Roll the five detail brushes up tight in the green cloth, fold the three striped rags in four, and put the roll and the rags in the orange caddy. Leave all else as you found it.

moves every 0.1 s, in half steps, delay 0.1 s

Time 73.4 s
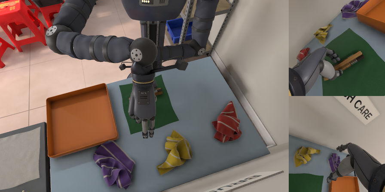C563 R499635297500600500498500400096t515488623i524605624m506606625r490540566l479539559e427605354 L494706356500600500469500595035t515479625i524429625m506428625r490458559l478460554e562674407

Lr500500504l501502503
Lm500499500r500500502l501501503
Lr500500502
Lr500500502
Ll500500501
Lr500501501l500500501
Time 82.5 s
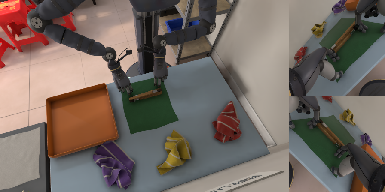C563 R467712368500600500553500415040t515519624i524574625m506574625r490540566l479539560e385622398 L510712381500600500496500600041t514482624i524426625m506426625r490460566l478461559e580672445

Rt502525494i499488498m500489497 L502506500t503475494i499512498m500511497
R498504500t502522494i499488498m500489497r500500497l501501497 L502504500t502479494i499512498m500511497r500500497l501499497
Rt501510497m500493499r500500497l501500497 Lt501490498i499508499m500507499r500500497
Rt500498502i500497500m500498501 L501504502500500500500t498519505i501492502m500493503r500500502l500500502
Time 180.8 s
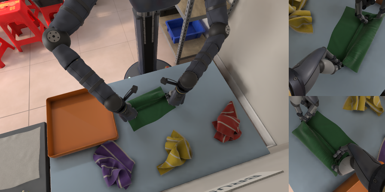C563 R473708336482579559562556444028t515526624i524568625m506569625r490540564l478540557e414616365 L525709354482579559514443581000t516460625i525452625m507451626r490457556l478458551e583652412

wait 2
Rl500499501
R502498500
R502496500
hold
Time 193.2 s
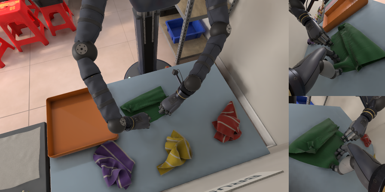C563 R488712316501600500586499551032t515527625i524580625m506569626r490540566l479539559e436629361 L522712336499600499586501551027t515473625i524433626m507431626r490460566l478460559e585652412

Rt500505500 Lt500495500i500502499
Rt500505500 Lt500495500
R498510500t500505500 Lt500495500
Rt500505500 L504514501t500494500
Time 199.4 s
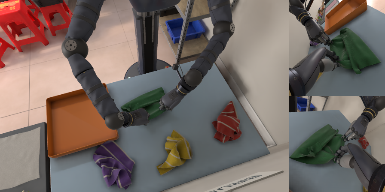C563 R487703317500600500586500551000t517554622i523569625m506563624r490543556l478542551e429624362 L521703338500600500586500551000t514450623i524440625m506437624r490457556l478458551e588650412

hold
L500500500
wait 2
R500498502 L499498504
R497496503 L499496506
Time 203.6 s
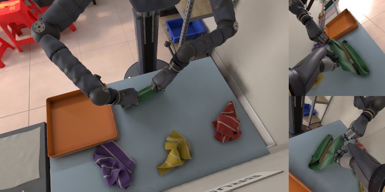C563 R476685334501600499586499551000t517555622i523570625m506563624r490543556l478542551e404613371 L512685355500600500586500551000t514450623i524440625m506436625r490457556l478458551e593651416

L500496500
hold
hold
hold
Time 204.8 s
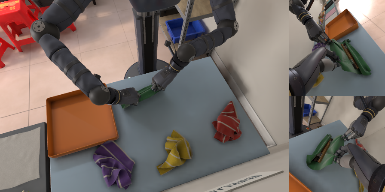C563 R476684334501600500586499551000t517555622i523570625m506563624r490543556l478542551e404612371 L512684355500600500586500551000t514450623i524440625m506437625r490457556l478458551e593650415

hold
hold
R500498500 L502498500
R500496498 L502496500
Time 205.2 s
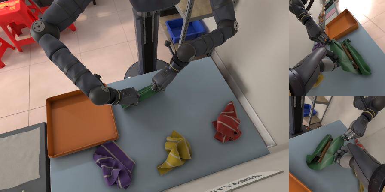C563 R476684334501600500586499551000t517555622i523570625m506563624r490543556l478542551e404613371 L512684355500600500586500551000t514450623i524440625m506437625r490457556l478458551e593650415

R501492496 L502492499
R501490496501502502500 L503490497
R501490496 L503490497
R501490496 L503492497
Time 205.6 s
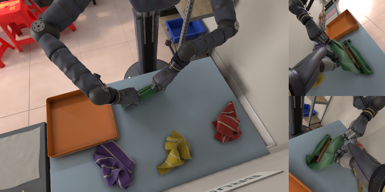C563 R476682333500600500587500550000t517555622i523570625m506563624r490543556l478542551e404612371 L512682354500600500586500551000t514450623i524440625m506436625r490457556l478458551e594650415

R502492499 L502494499
Re500494498 L502496499
R500498500
L502498500
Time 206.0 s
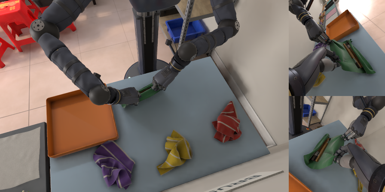C563 R477681333500600500587500550000t517555622i523570625m506563624r490543556l478542551e404611370 L513681354500600500586500551000t514450623i524440625m506436625r490457556l478458551e594649414

hold
hold
hold
hold
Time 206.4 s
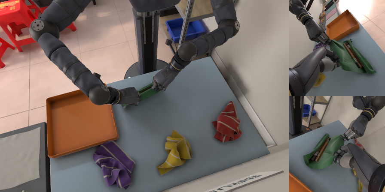C563 R477681333500600500587500550000t517555622i523570625m506563624r490543556l478542551e404611370 L513681354500600500586500551000t514450623i524440625m506436625r490457556l478458551e594649414

R500498498
R501496496 L502496499
R503494495 L503494495
R503492495 L504492493498500501500
R503490495500498500500 L504490493
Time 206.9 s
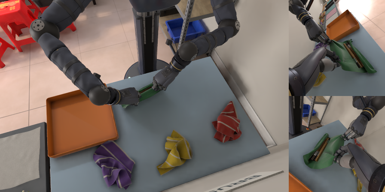C563 R477680332500600500587500550000t517555622i523570625m506564624r490543556l478542551e405611370 L513680353500600500586500551000t514450623i524440625m506436625r490457556l478458551e594649414

R505490495 L505490495
R505492495 L503492497
R503494495 L503496497
hold
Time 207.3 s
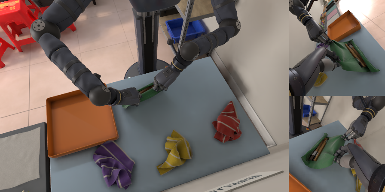C563 R478679331500600500586500551000t517555622i523570625m506563624r490543556l478542551e406610369 L514679352500600499586501551000t514450623i524440625m506436625r490457556l478458551e594648413

L500498500
hold
hold
hold
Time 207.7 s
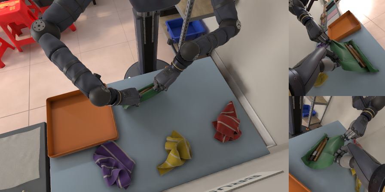C563 R478678331500600500586500551000t517555622i523570625m506563624r490543556l478542551e406610369 L514678352500600499586501551000t514450623i524440625m506436625r490457556l478458551e594648413

hold
R500500498 L502502499
R501502496 L503504497
R504506493 L506506493
R507508489 L507508489
R509510486 L509510486
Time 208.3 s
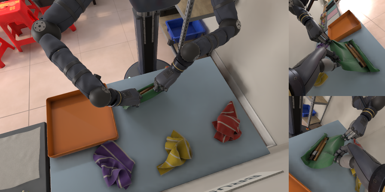C563 R478679330500600500586500551000t517555622i523570625m506563624r490543556l478542551e407611368 L514679351499600499586501551000t514450623i524440625m506436625r490457556l478458551e594648413

R512512484498500500500 L512512482502498499500
R512514482 L513514480
R511514480 L512514482500500500500
R510516482 L512514482
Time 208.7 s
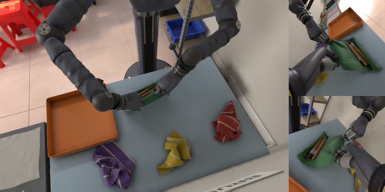C563 R481682326501600500586500551000t517555622i523570625m506563624r490543556l478542551e411613366 L517682347500600500586500552000t514450623i524440625m506436625r490457556l478458551e594647412

R512516484 L512516482
R510516482 L512518482
R510518482e523504489 L510518482
R510518482 L510518482
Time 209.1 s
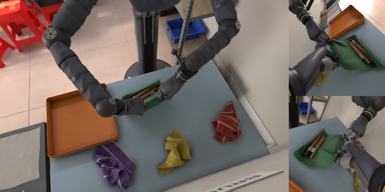C563 R483685322501600500586500551000t517555622i523570625m506563624r490543556l478542551e416615364 L519685343500600500586500551000t514450623i524440625m506436625r490457556l478458551e593647412

R510518482 L510518484
R509520486 L510518484
R507520485 L510518484
R510518484 L509520486
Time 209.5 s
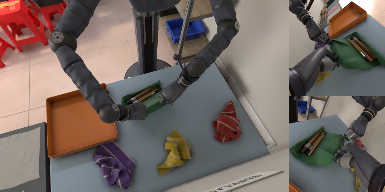C563 R485690318501600500586500551000t517555622i523570625m506563624r490543556l478542551e421617362 L521689339500600500586500551000t514450623i524440625m506436625r490457556l478458551e592647411

R510520484 L509520486
R509520486 L509520486
R509520486 L510520484
R508520483 L509520486
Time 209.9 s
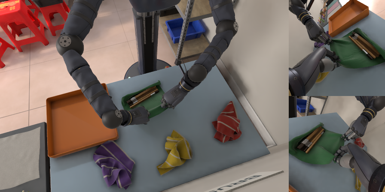C563 R487694315501600500586500551000t517555622i523570625m506563624r490543556l478542551e427620360 L523694336500600500586500551000t514450623i524440625m506436625r490457556l478458551e591648411

R510520484 L509520486
R509518486 L509520486
R507518485 L509518486
R507514487 L509514488
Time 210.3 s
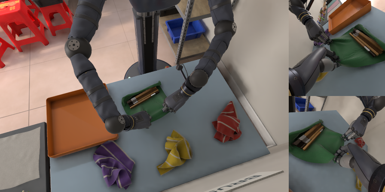C563 R489698312501600500586500551000t517555622i523570625m506563624r490543556l478542551e434622359 L525698333500600500586500551000t514450623i524440625m506436625r490457556l478458551e589648410

R506510491 L506510491
R503506495 L503506495
R501504496 L503504497
hold
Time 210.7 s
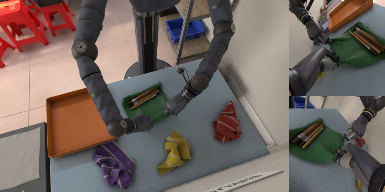C563 R491701309501600500586500551000t517555622i523570625m506563624r490543556l478542551e439624359 L526701330500600500586500551000t514450623i524440625m506436625r490457556l478458551e587648409

hold
hold
R500502500 L502502500
R502504499498502500500 L502504499
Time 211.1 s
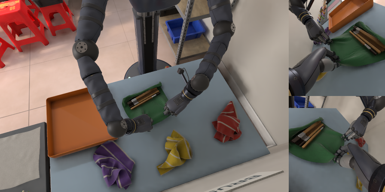C563 R491701309501600500586500551000t517555622i523570625m506563624r490543556l478542551e439624359 L527701330500600500586500551000t514450623i524440625m506436625r490457556l478458551e587648409

R505506497496502499500 L505506497
R505508495494500499500 L505508495
R507514496492500498500 L507512496
R508516494490500498500 L510516494
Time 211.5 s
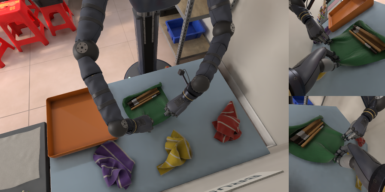C563 R492703308501600496586501550000t517555622i523570625m506563624r490543556l478542551e439625359 L527703329500600500586500551000t514450623i524440625m506436625r490457556l478458551e587648409

R508518494490500498500 L510518492
R508518494490500498500 L508520492
R506518493490500498500 L508520494
R505516495493500496500 L507518496
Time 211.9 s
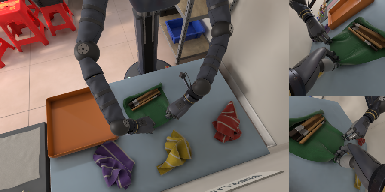C563 R494707307503599489587503550000t517555622i523570625m506563624r490543556l478542551e440627360 L529707328500600500586500551000t514450623i524440625m506436625r490457556l478458551e585648409

R505516495495500497500 L509516496
R505512495494500499500 L507516496
R503508497494500499500 L507512496
R500506498e500496498 L505508497
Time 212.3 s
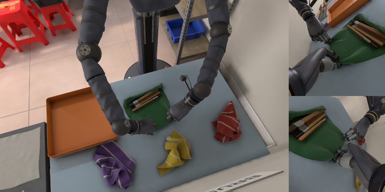C563 R495710305505599485586503550000t517555622i523570625m506564624r490543556l478542551e441629360 L531711326500600500586500551000t514450623i524440625m506436625r490457556l478458551e583648408

R500504498m500494498
L500502500
hold
hold
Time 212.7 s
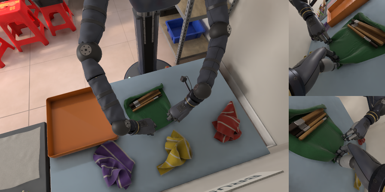C563 R495710305505599484587503550000t517555622i523570625m506564624r490543556l478542551e441628360 L531711326500600500586500551000t514450623i524440625m506436625r490457556l478458551e583648408

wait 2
L501502502
Lt502493497i499504499m500504498r500500501
L505500503t501511502i499494501m500495500r500501502l501502502
L507498504t502526502i500482501m500486501r500501505l500501504
L505498503t501537502i500479501m500483501r500502505l500502505
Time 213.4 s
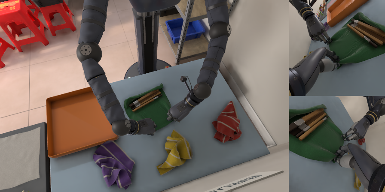C563 R495710305505599484587503550000t517555622i523570625m506563625r490543556l478542551e441628360 L532711326500600500586500551000t514451623i524440625m506435624r490457557l478459551e583648408

L503498503t500529500i500484500r500501504l500501504
L505500503t499517499l500500502
L505500503r500500502l501500502
L505500503r500500502
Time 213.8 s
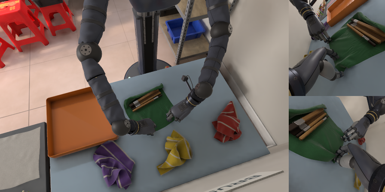C563 R495711305505599484587504550000t517555622i523570625m506563624r490543556l478542551e441628360 L533711327500600500586500551052t515486625i524419626m506419625r490459562l478461557e584649409

L505500503r500500502
L505500503r500500502l500500502
L503500503
L503502503
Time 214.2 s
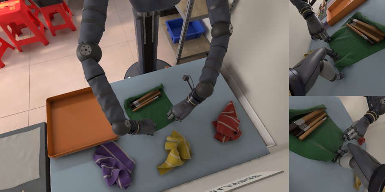C563 R495710305505599484587504550000t517555622i523570625m506563624r490543556l478542551e441628360 L534712328500600500586500551055t515488625i524418626m506418625r490459564l479461558e585649410

L505502503r500501501
L505504503
L505504503
L507506504
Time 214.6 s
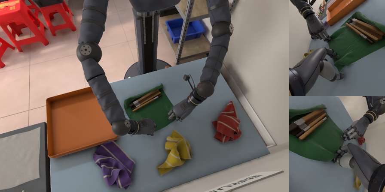C563 R495710305505599484587504550000t517555622i523570625m506563624r490543556l478542551e441628360 L535712328500600500586500551055t515488625i524418626m506418625r490460566l478461560e586649410

L507506504
L509506506
L509504506
L509504504
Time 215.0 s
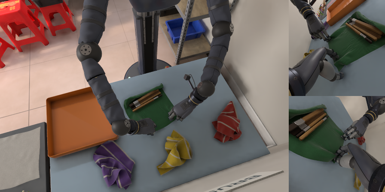C563 R495710305505599484587503550000t517555622i523570625m506563624r490543556l478542551e441628360 L536712329500600499586501551055t515487625i524418626m506417625r490460566l478461560e587650411

L507504504t501501500
hold
Lm499503500
hold
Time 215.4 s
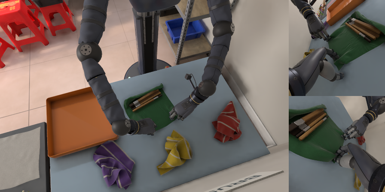C563 R495710305505599484587503550000t517555622i523570625m506563625r490543556l478542551e441629360 L537712330500600499586501551056t515488625i524418626m506416625r490460566l478461560e588650412

Lm499504500
L501500502
L501494504m500504500
L496484507
L491474510500500498500t499500500m501500500
L484466517499500496500m501498500
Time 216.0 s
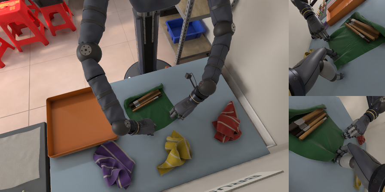C563 R495711305505599484587504550000t517555622i523570625m506563624r490543556l478542551e441628360 L537710330500600500586500551054t516488625i524418626m506420626r490460566l478461560e589650412

L472464524495500495500
L460468532494500492500
L451474536492500490500
L442480538491500488500
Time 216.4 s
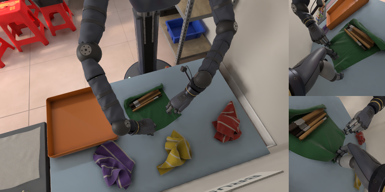C563 R495710305505599484587504550000t517555622i523570625m506563624r490543556l478542551e441628360 L531703335504600497586498551055t515488625i524418626m507418625r490460566l478461560e592650414

L438482539489498485500
L435484540489498485500
L437486541489500485500
L439486541489500485500
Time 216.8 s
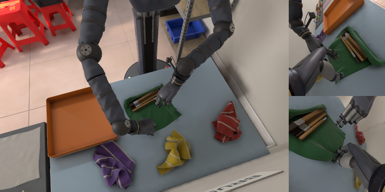C563 R495710305505599484587504550000t517555622i523570625m506563624r490543556l478542551e441628360 L518699343514598489585494553055t515488625i524418626m507418625r490460566l478461560e589653416

L437484541489500487500
L438488539489500487500
L440496537491498488500
L443504534492498490500
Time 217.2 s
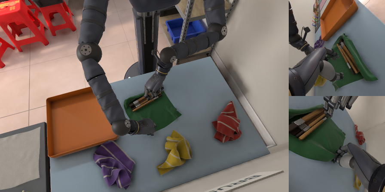C563 R495710305505599484587504550000t517555622i523570625m506563624r490543556l478542551e441628360 L505696352525595480584489554055t515488625i524418626m507418625r490460566l478461560e581656415

L446516531494500492500
L453524526497500493500
L463528520
L472526514e481504502
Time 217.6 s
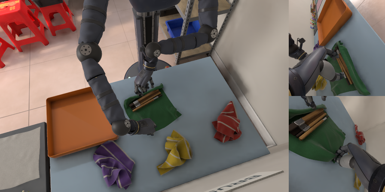C563 R495710305505599484587504550000t517555622i523570625m506563624r490543556l478542551e441628360 L494699358531592476582486555055t515488625i524418626m507418625r490460566l478461560e571659416

L484520509e493496494
R500500500 L491512504e500492492
Le505490489
hold
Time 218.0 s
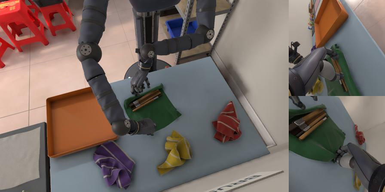C563 R495710305505599484587504550000t517555622i523570625m506563624r490543556l478542551e441628360 L490703361531592476582486555055t515488625i524418626m507418625r490460566l478461560e568658415

hold
L500500500
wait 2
L500502500498500500500e504494493
L500506500e507490489
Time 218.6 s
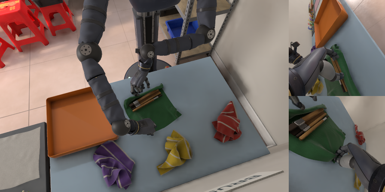C563 R495711305505599484587504550000t517555622i523570625m506563624r490543556l478542551e441628360 L490703361531592477582486555055t515488625i524418626m507418625r490460566l478461560e569658414

L500510500e506490491
L498514501e504492493
L498516501
L497516503498502501500
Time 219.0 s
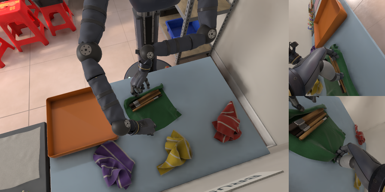C563 R495710305505599484587504550000t517555622i523570625m506563624r490543556l478542551e441628360 L490706361532592476582486555055t515488625i524418626m507418625r490460566l478461560e570656412

L498514501
L500510500
L500506500
hold
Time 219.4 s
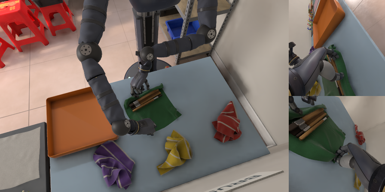C563 R495711305505599484587504550000t517555622i523570625m506563624r490543556l478542551e441628360 L489709361531592475583487555055t515488625i524418626m507418625r490460566l478461560e570656413

L500500500
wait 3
L500500500
L500502500
L502504500
hold
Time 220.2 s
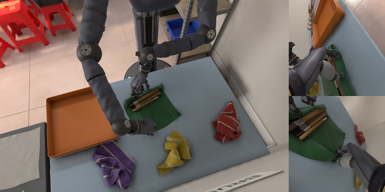C563 R495711305505599484587504550000t517555622i523570625m506563624r490543556l478542551e441628360 L489709361531592474583487554055t515488625i524418626m507418625r490460566l478461560e570657413

L502502499
L500502500
L500504502
L499504506
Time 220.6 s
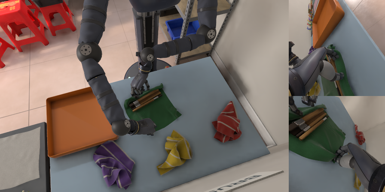C563 R495711305505599484587504550000t517555622i523570625m506563624r490543556l478542551e441628360 L489710361531592474583487554055t515488625i524418626m507418625r490460566l478461560e570657413

L496504509
L494504515
L492506519
L491506521
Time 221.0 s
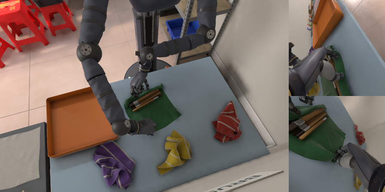C563 R495711305505599484587504550000t517555622i523570625m506563624r490543556l478542551e441628360 L488710363530592474583488555055t515488625i523419626m507418625r490460566l478461560e569657414

L491508522i502499500
L490510524
L490510526
L492512527
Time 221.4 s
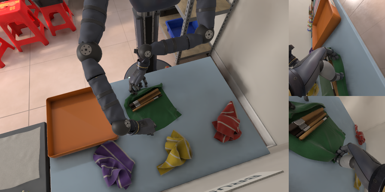C563 R495710305505599484587504550000t517555622i523570625m506563624r490543556l478542551e441628360 L486710367530592474583489555054t515488625i522420625m507418625r490460566l478461560e568659416

L493512523i503498500
L493512521i503497500
L493512521
L496512518i504496501
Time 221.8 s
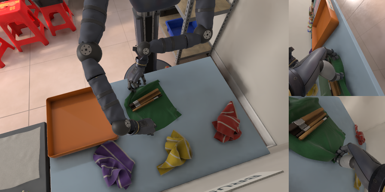C563 R495711305505599484587504550000t517555622i523570625m506563624r490543556l478542551e441628360 L484710371530592473583489555054t515488625i522420625m507418625r490460566l478461560e567660418

L499512514
L500512510
Li505497501
hold
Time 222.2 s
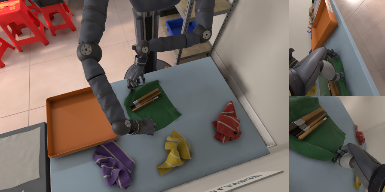C563 R495710305505599484587504550000t517555622i523570625m506563624r490543556l478542551e441628360 L483710373529592473583490555055t515488625i523419625m507418625r490460566l478461560e567661419

hold
Li504496500
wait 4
Li503496501
Li502496501
hold
hold
hold
L506512499505500497500
